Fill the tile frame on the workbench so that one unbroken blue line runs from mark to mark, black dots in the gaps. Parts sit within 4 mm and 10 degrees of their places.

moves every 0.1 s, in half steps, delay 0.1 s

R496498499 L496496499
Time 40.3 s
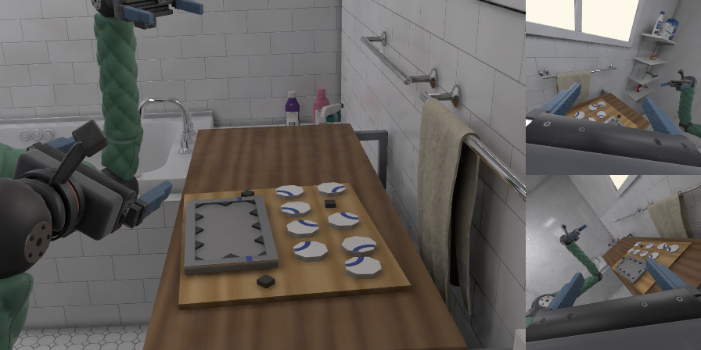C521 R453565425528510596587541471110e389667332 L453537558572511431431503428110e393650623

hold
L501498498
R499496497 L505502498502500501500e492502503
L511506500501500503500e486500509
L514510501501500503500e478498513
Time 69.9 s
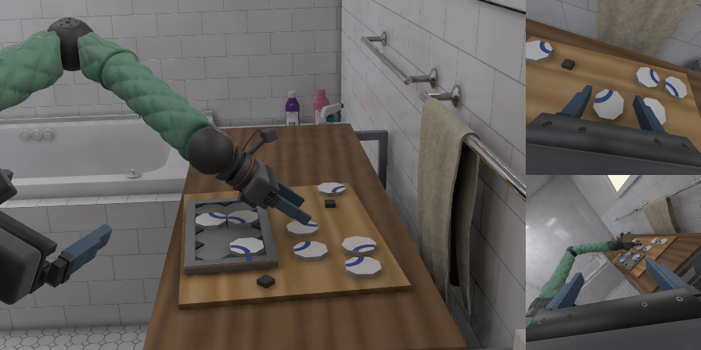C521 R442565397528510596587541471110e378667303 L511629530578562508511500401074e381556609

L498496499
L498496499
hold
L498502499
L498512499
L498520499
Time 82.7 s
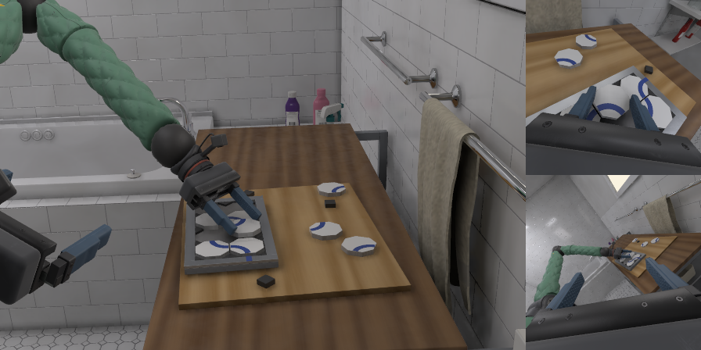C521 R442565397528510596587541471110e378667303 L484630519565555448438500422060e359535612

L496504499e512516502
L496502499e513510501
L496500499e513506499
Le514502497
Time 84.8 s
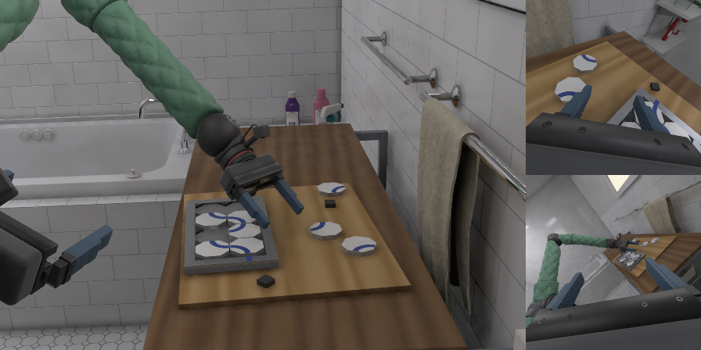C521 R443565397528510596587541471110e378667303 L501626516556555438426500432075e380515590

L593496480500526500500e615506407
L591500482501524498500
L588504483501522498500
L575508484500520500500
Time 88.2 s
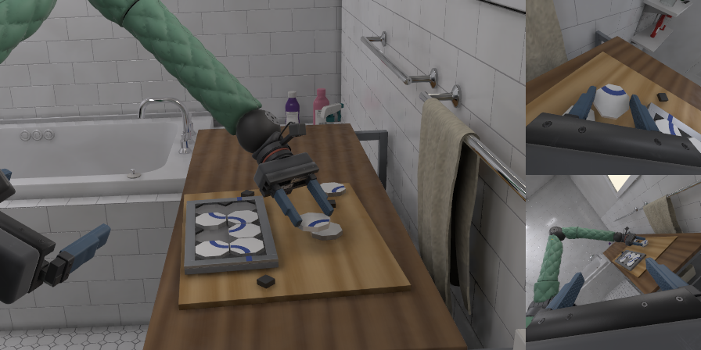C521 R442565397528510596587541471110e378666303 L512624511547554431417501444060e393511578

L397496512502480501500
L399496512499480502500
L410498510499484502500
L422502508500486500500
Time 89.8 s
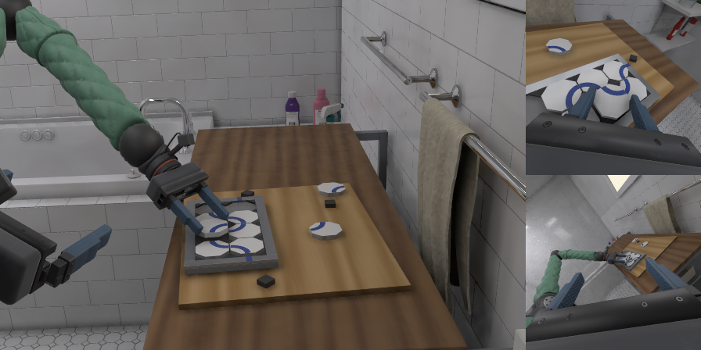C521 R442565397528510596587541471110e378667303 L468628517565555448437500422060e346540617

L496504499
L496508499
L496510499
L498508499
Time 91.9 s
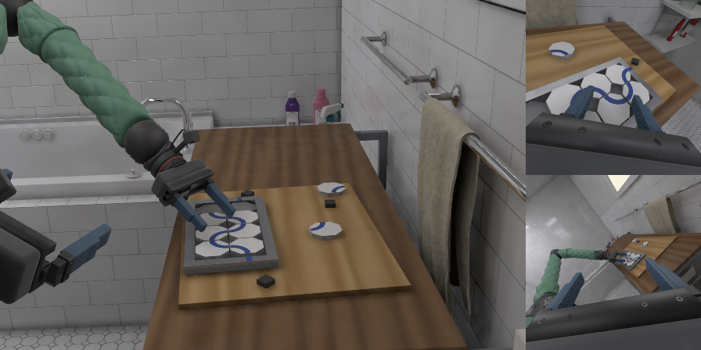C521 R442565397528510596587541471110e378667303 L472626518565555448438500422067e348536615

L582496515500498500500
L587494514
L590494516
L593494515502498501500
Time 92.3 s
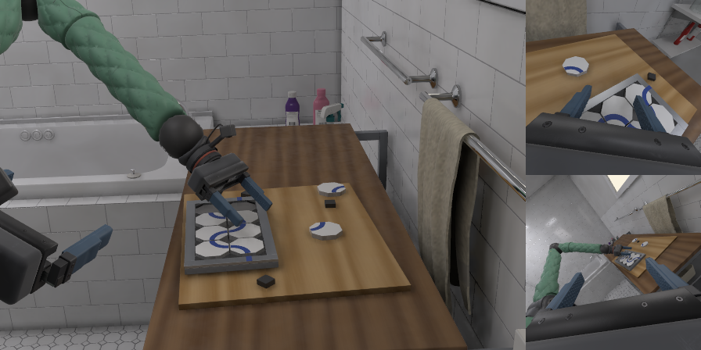C521 R443565397528510596587541471110e378667303 L490626521565556449438500421075e364526606

L595498515
L594502513501498498500
L582508515e584502444
L565510515500498500500e572506453
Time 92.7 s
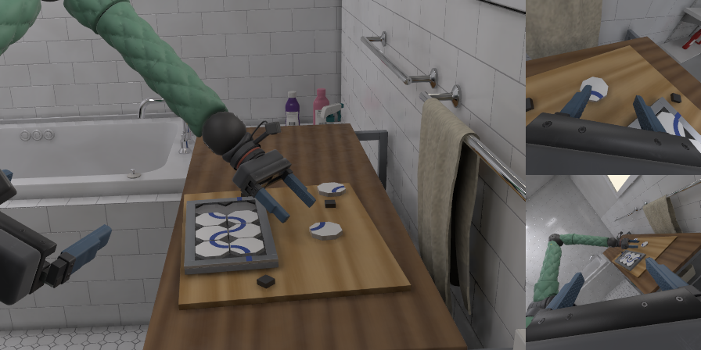C521 R443565396528510596587541471110e378667303 L511626524566556450439500421075e382516590

L539506509e551510468
L519504505e534514483
L504500501e523512492
Le518508492
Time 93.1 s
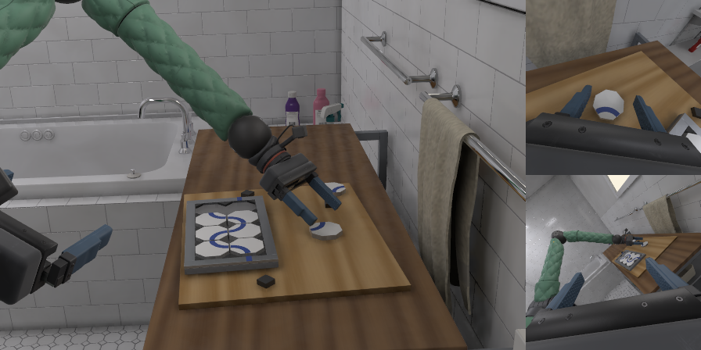C521 R443565397528510596587541471110e378667303 L522629526566556450440500420075e391517584

hold
hold
L500506500
L500518500502498501500
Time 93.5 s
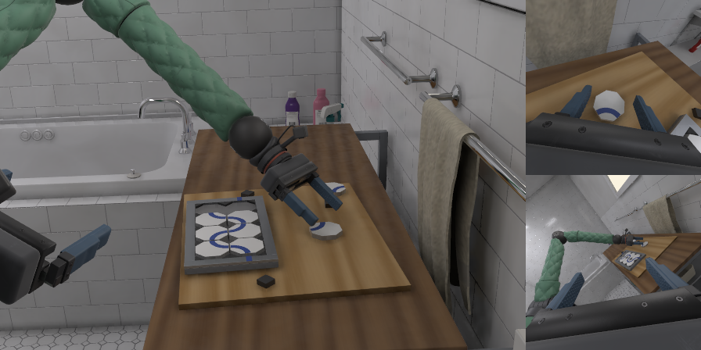C521 R442565397528510596587541471110e378667303 L522629526566556450440500420075e391518584

L497526501
L496524499
L496514499
L496506499
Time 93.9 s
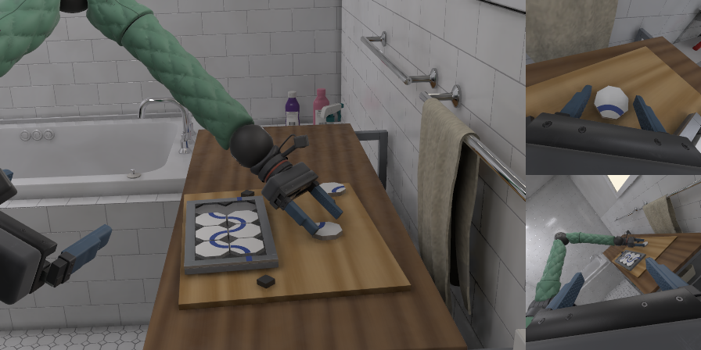C521 R443565397528510596587541471110e378667303 L522634526566557451440500420075e393523587

L497500497
hold
L498496499
L498496499501500498477
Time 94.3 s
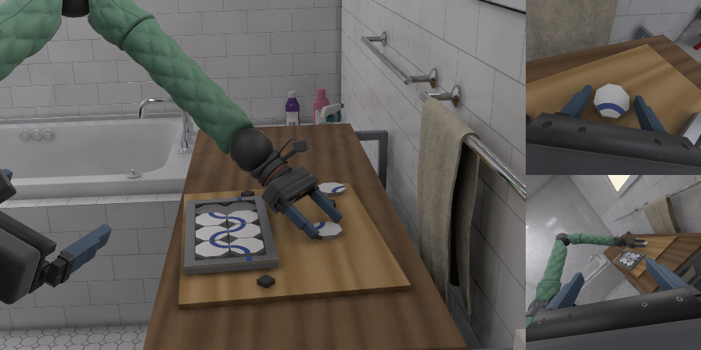C521 R442565397528510596587541471110e378667303 L522636526566557451440500420075e393524588

hold
hold
hold
hold
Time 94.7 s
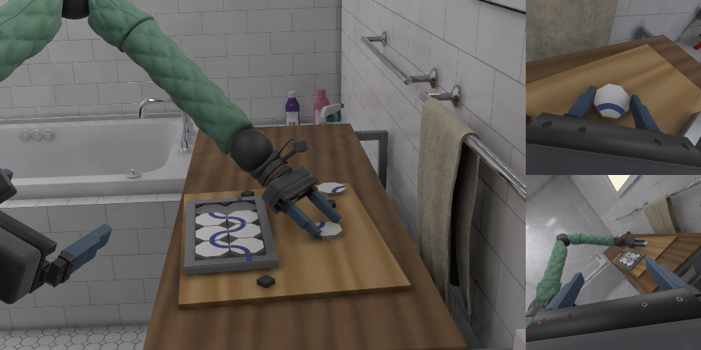C521 R442565397528510596587541471110e378667303 L522636526566557451440501420060e392525589

hold
L496494499
L496484500
L493470502
L482456508
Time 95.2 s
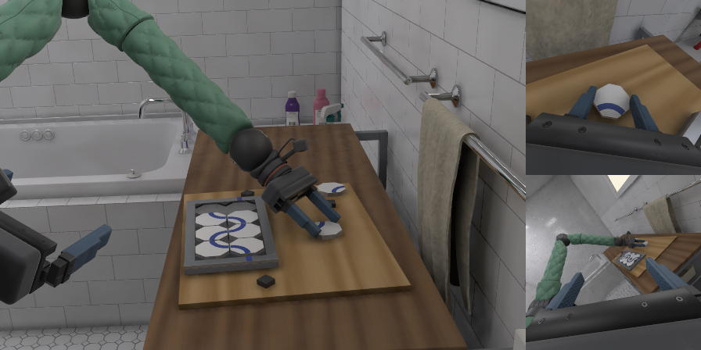C521 R443565397528510596587541471110e378667303 L522635526566557451440501420060e392524589

L466448517500500500500
L441454531500502500500
L420464542
L408480548500502500500e438476521
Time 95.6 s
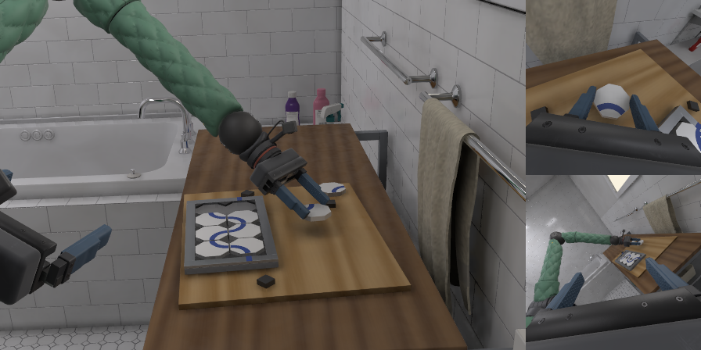C521 R442565396528510596587541471110e378667303 L515626530566556451440501420060e384514587

L403492550e434484526
L405502551499502502500e440488522
L405506551e442488518
L414510544500504500500
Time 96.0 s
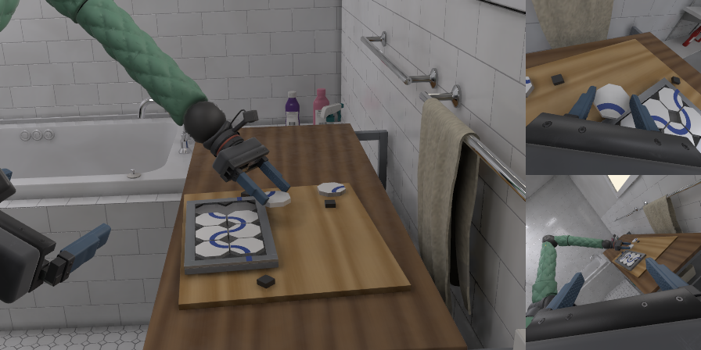C521 R442565397528510596587541471110e378667303 L496624541566556450439500421060e367510594

L431512533
L455512521
L477510510
L488506504
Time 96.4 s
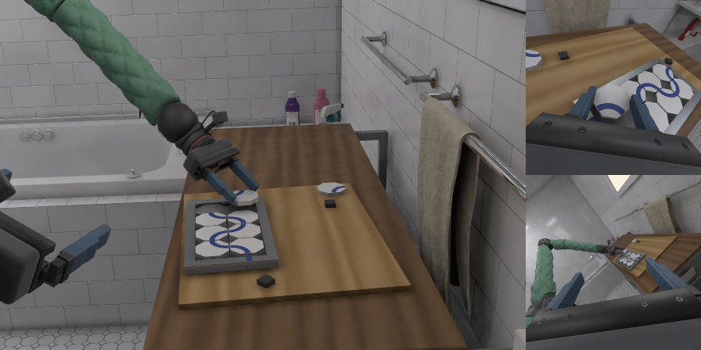C521 R442565397528510596587541471110e378667303 L481627549565556449438500422060e355509598

hold
hold
hold
L498498499
L498502499
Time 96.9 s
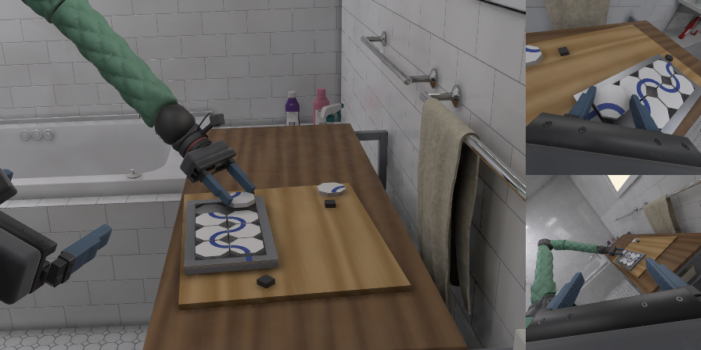C521 R442565397528510596587541471110e378667303 L480628549565556449438500422060e355509598

L498506499
L498508499
L498508499
L498506499
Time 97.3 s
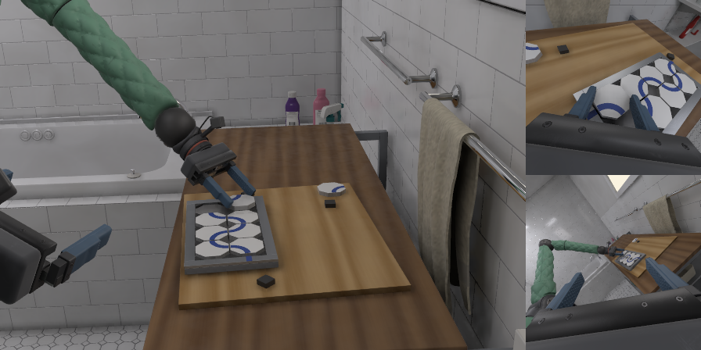C521 R442565397528510596587541471110e378667303 L480630549565556449438500422060e355511599

L496504499
L496502499
hold
hold
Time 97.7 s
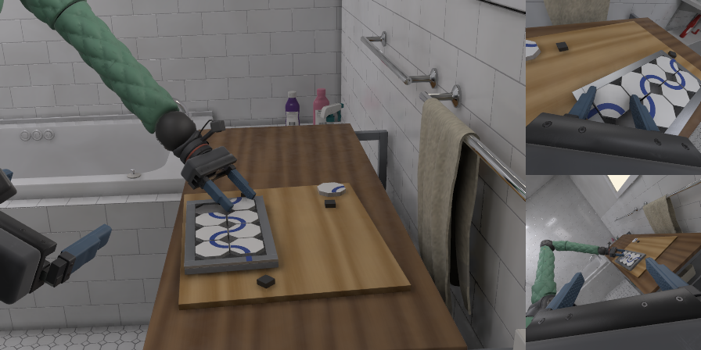C521 R442565397528510596587541471110e378667303 L480632549565556449438500422060e355513601

L499496497500500500510
L499496497500500500507
hold
hold
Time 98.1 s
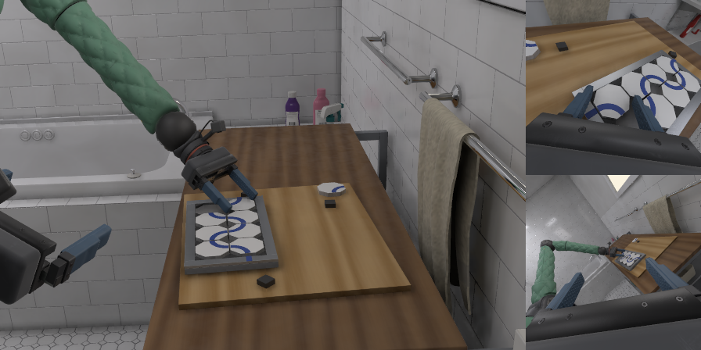C521 R442565397528510596587541471110e378667303 L480632549565556449438500422070e356513600

L496494499
L496486499
L500476500
L510468506
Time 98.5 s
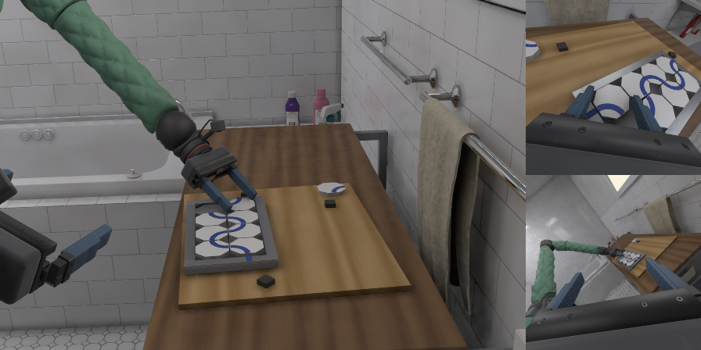C521 R442565397528510596587541471110e378667303 L480631549565556449438500422067e355512600

L525466514500500500508
L547474527
L568486539e568504475
L580494548e576518480
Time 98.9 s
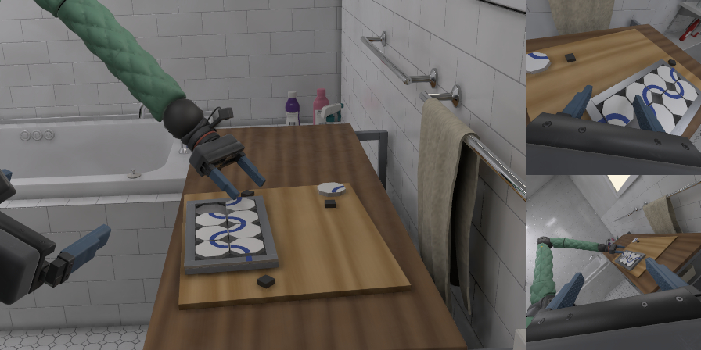C521 R442565396528510596587541471110e378667303 L486625553565556449438500422075e360505593

L585496552499500497500e580522477
L588494551
L588494551499498497500
L587496551
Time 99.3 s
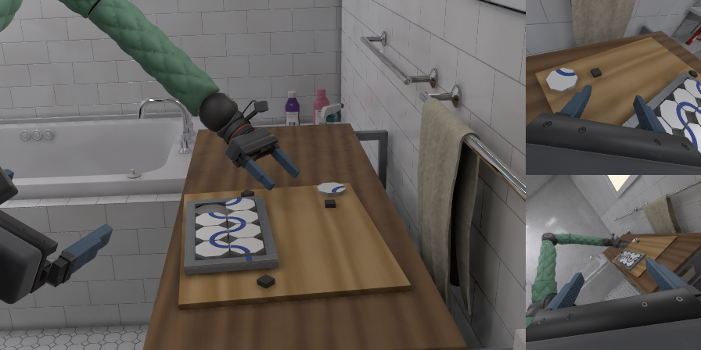C521 R443565397528510596587541471110e378667303 L505626564565556448437500422075e375508588

L586502550
L573508543
L561510536
L538508523499498497500
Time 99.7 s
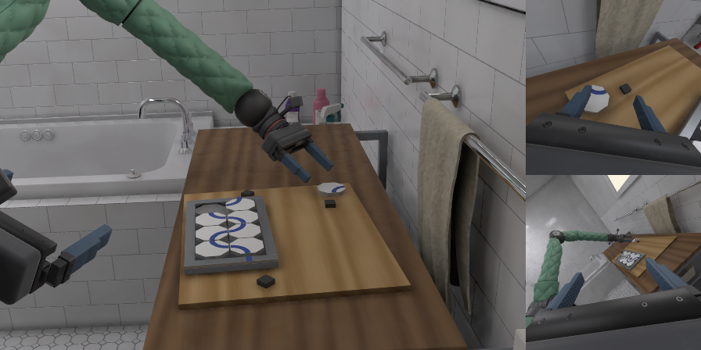C521 R443565397528510596587541471110e378667303 L523627575565555448438500422075e390515583

L517504511
L503498503
hold
hold
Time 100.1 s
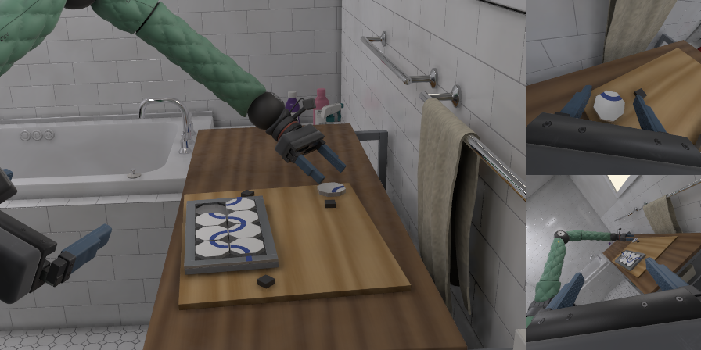C521 R442565397528510596587541471110e378667303 L529629578566555448438499421075e395519583

hold
L498508499
L498520499501502498500
L498524499
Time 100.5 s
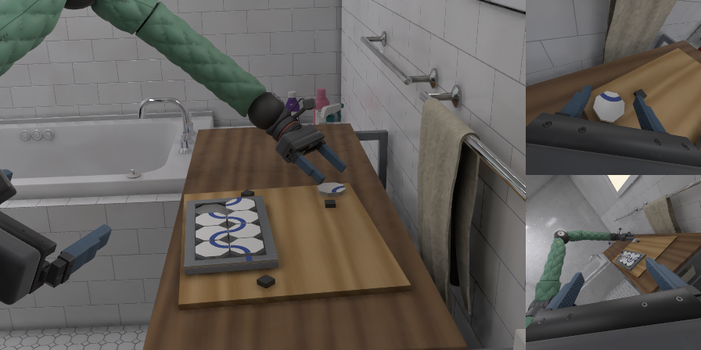C521 R442565397528510596587541471110e378667303 L529630578566554448438500421075e395520583

L498522499
L496514499
L497506497
L497500497
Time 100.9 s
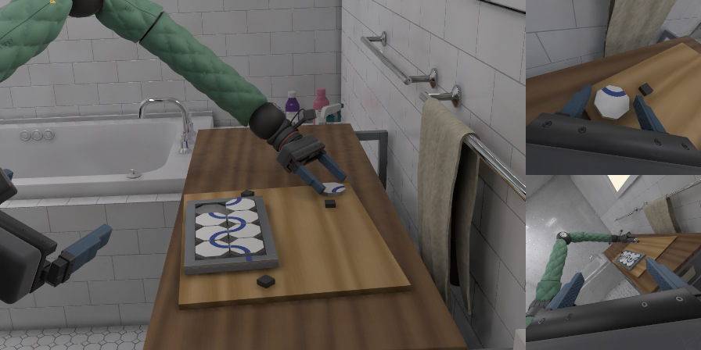C521 R443565397528510596587541471110e378667303 L530635578566554448438500422075e396524585

hold
L496496499500500500477
hold
hold
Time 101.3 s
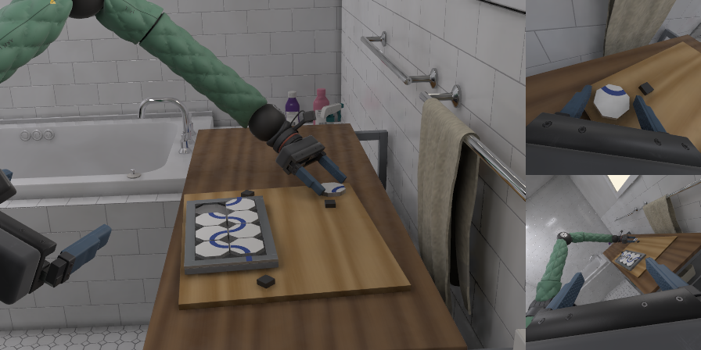C521 R442565397528510596587541471110e378667303 L529636578566554448438500422074e397525585

hold
L498492499
L496482499
L493470497500500500490
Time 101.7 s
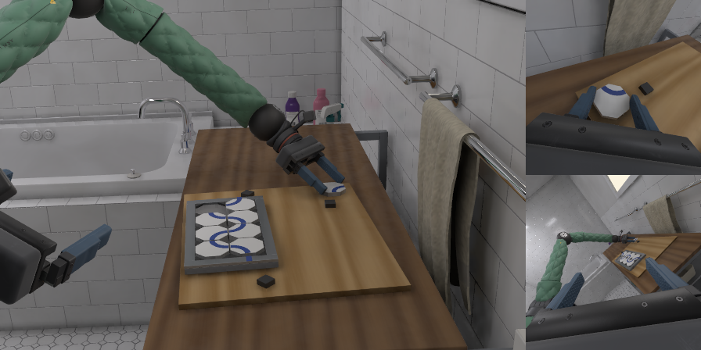C521 R442565397528510596587541471110e378667303 L530636578566554448438500422060e397524585

L480456490e494482493
L464450482e478470496
L441452471e461460502
L418464462e447460510
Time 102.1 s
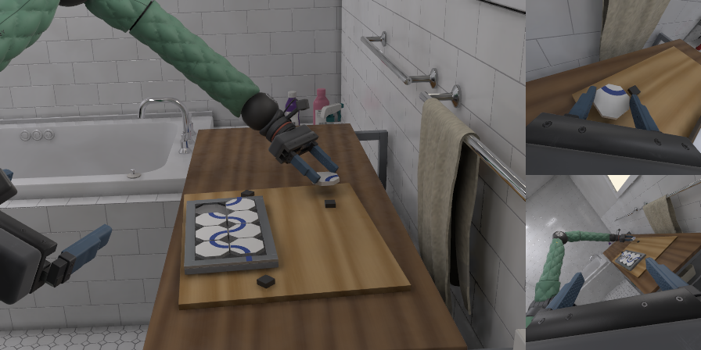C521 R442565397528510596587541471110e378667303 L524627575566554448438500422060e391518585

L405478457e442470518
L401492455e441478520
L402498454e440484522
L403498452e440488522
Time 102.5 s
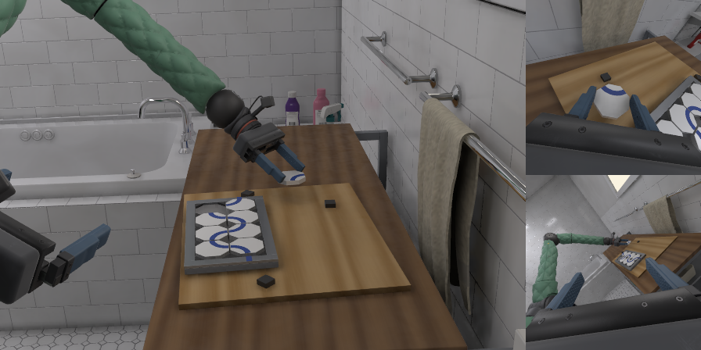C521 R442565397528510596587541471110e378667303 L504624566566554448438500421060e375509589

L400498453e438492523
L398498452e438496523
L398500452e437502525
L404504454e441508526
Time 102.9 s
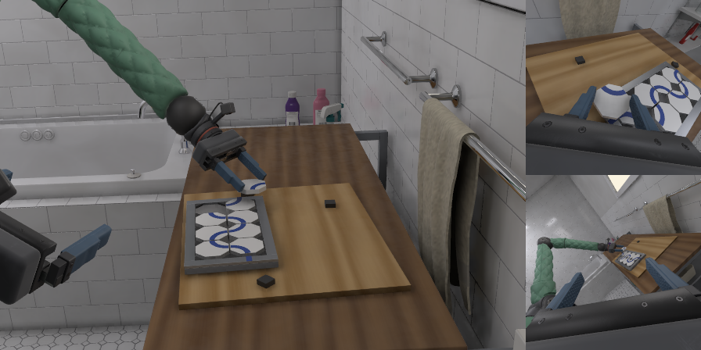C521 R442565397528510596587541471110e378667303 L483625556566554448438500422060e357507595

L415510459e451516528
L428514466e459522527
L453512478e479520520
L476506489e499514508
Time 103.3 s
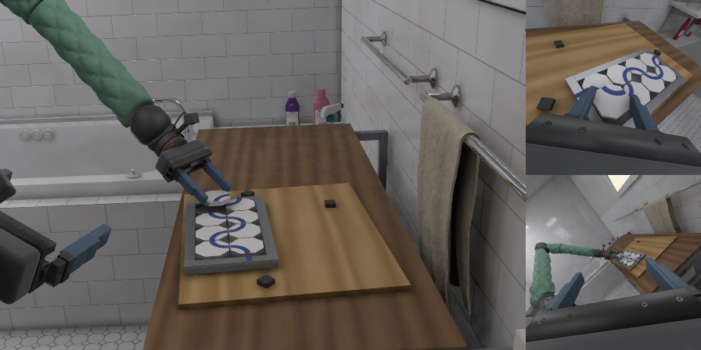C521 R442565397528510596587541471110e378667303 L466627548566554448438500422060e342509602

hold
L495500496
hold
hold
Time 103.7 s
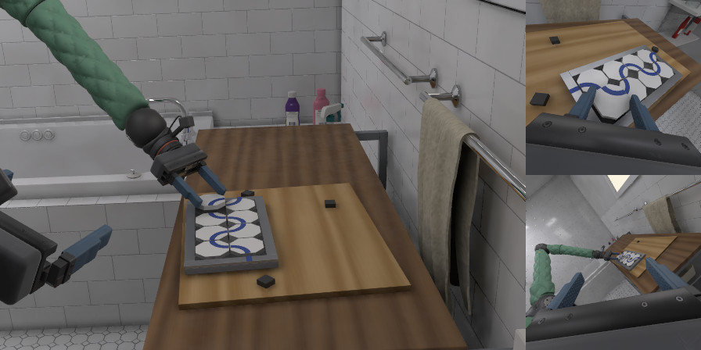C521 R443565397528510596587541471110e378667303 L465628547566554448438500422060e340511603

L497498501
L497502501
L498508499
L496510499
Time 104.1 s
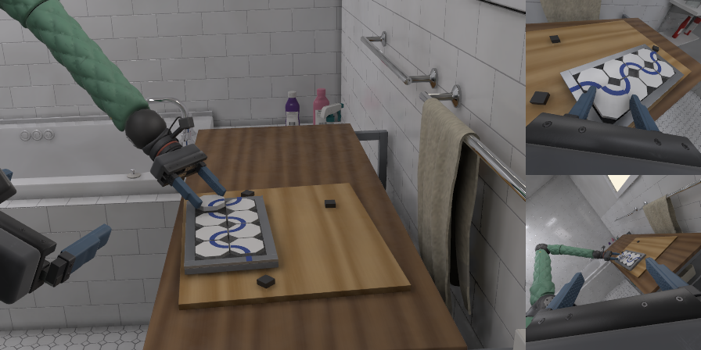C521 R442565397528510596587541471110e378667303 L465629548566554448438500422060e340511604

L496510499
L498506499
L498504499
hold
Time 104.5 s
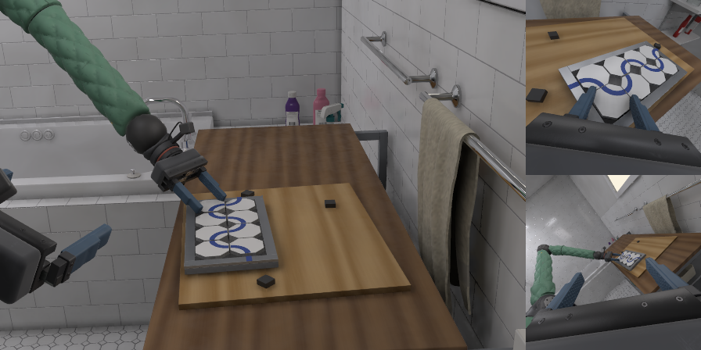C521 R442565397528510596587541471110e378667303 L465632548566554448438500422060e341514606

L496498499
hold
hold
L498498499502500501510
L499498497502500501508
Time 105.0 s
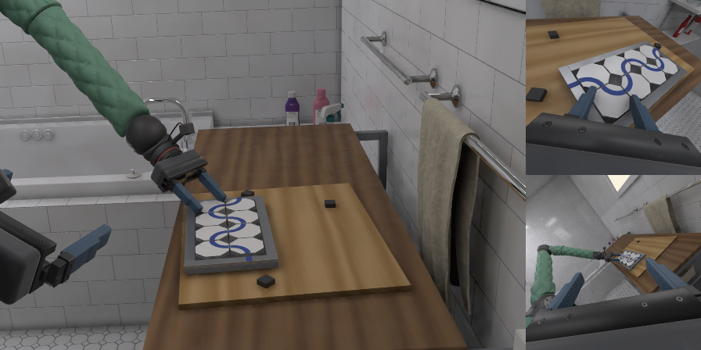C521 R442565397528510596587541471110e378667303 L465632548566554448438500422060e341515606

hold
hold
L496494499501500498500
L496484499
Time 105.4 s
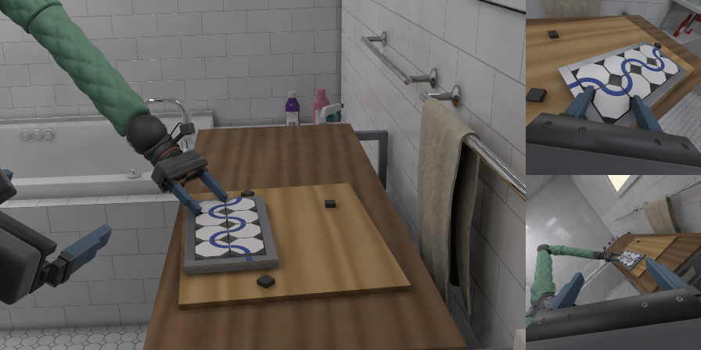C521 R442565397528510596587541471110e378667303 L465632548566555448438500422068e341514606

L502472505
L509462516502498501500
L521466534501496503468
L536478552501494503500
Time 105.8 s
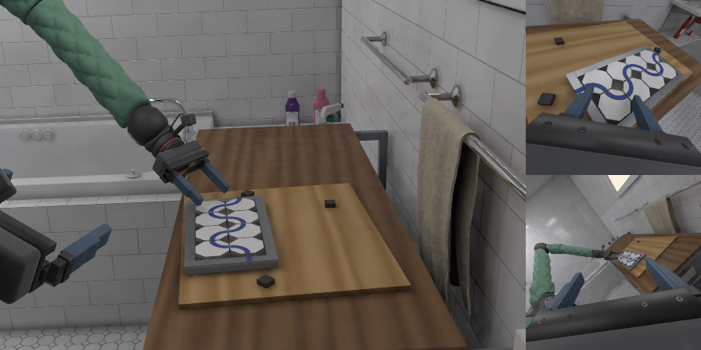C521 R442565397528510596587541471110e378667303 L466627550566555449439500421068e341509602

L546494569503492503500e552484475
L551502580503490503500e557496481
L548506576503490503500e558502484
L541508565503492503500e554508489
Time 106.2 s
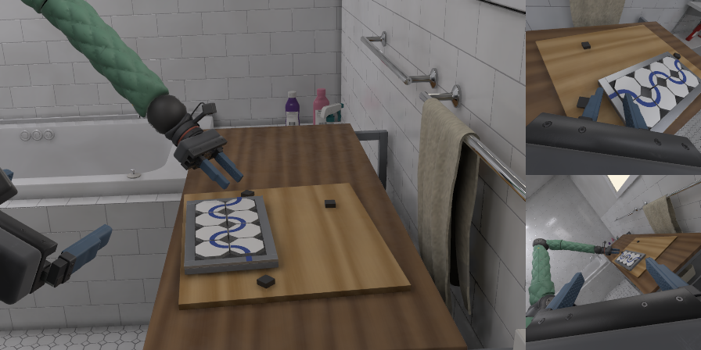C521 R443565397528510596587541471110e378667303 L475626563567557453443500418036e349503596

L529508546503494503500
L517506524502496501500
L505502508
L499500504
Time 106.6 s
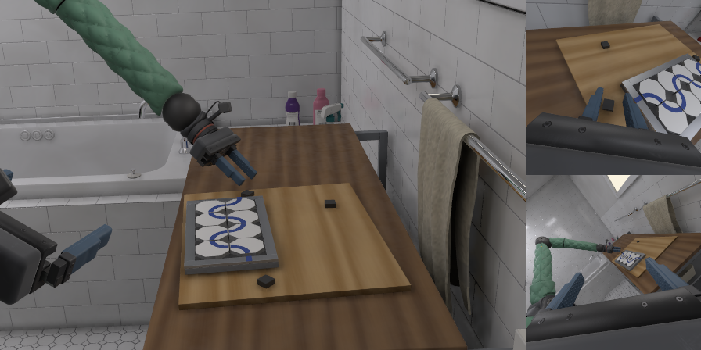C521 R443565397528510596587541471110e378667303 L483629574568559457446500416036e357504594

hold
hold
hold
hold
L498506499
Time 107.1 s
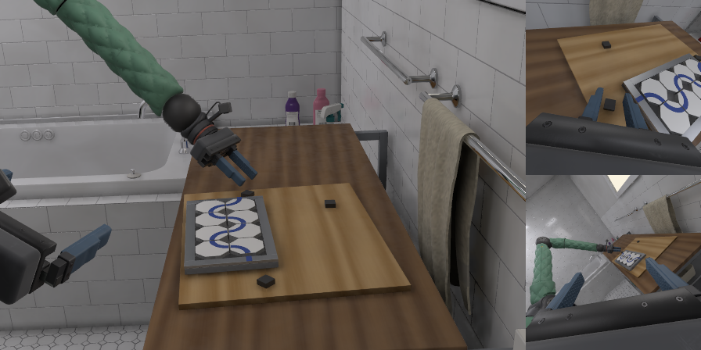C521 R442565397528510596587541471110e378667303 L483629575568559457446500416036e357505594

L498518499
L498524499
L499522497
L499514497
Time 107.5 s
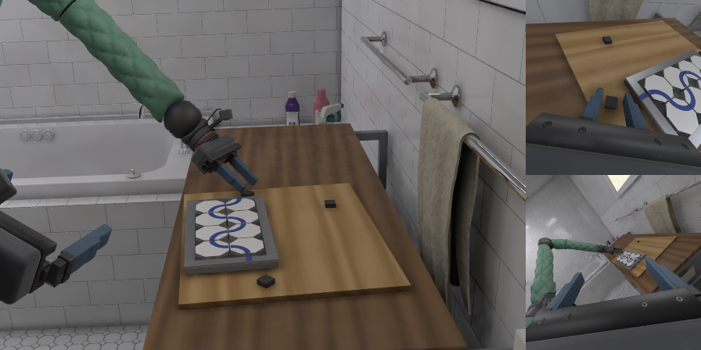C521 R442565397528510596587541471110e378667303 L483634575568559457446500416036e357508597

L496506499
L496500499
hold
L498496499500500500477
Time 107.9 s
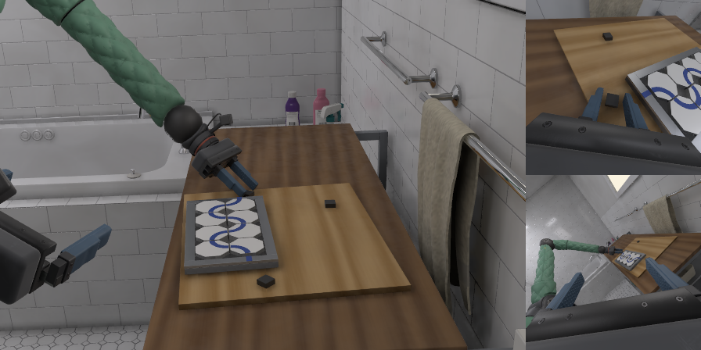C521 R442565397528510596587541471110e378667303 L483636575568559457446500416036e358511598

hold
hold
hold
L497494497
L497484497
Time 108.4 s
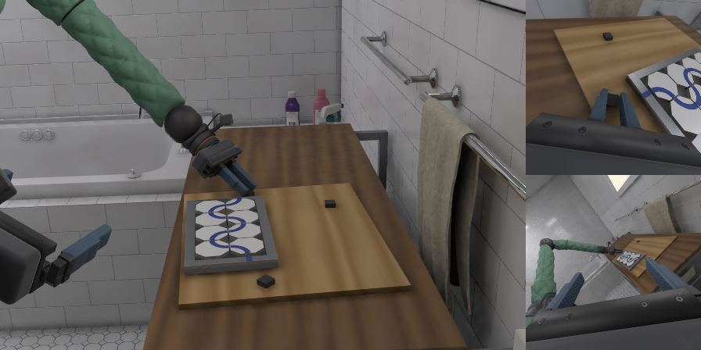C521 R442565397528510596587541471110e378667303 L483636575568559457446500416021e358510598

L496470494502500501490
L492456482502502501500
L488450463500504500500
L481456437500506500500
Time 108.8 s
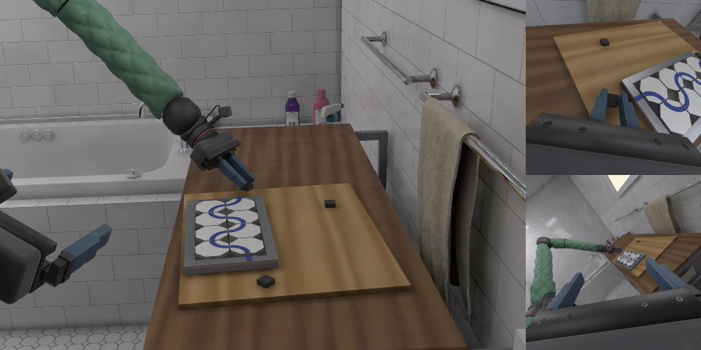C521 R442565397528510596587541471110e378667303 L482630572567560457446500416021e357505595

L474468417500508500500e492488493
L472486406498508499500e492506510
L471500403498508499500e498518516
L473508410500508500500e505528521
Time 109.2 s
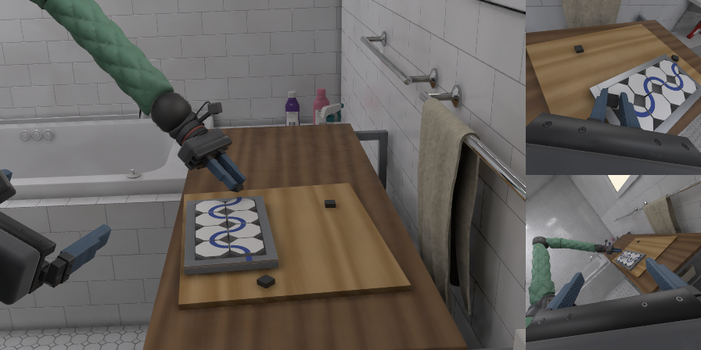C521 R442565397528510596587541471110e378667303 L477625554565560453441500419021e353501593

L476510429500508500500
L484508453
L492506477
L495500490500502500500
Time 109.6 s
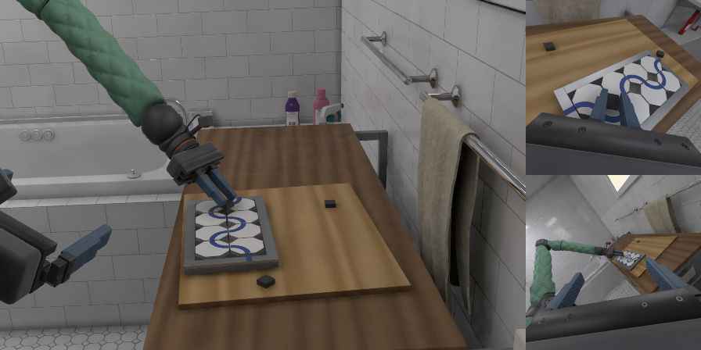C521 R442565397528510596587541471110e378667303 L474628542563560450438500421021e351507598

hold
hold
hold
L496500499
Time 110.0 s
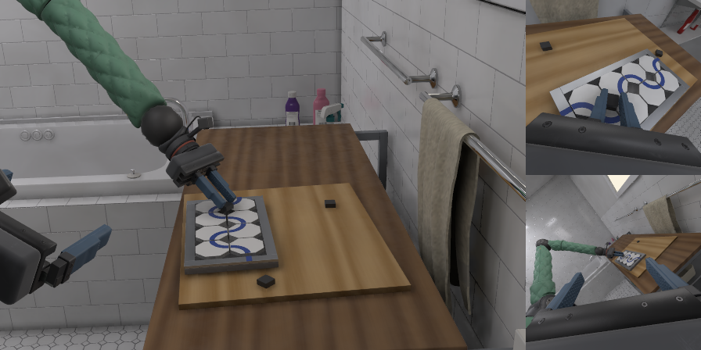C521 R442565397528510596587541471110e378667303 L474628541563560450438500422021e352507598

L496504499
L498506499
L498508499
L496506499
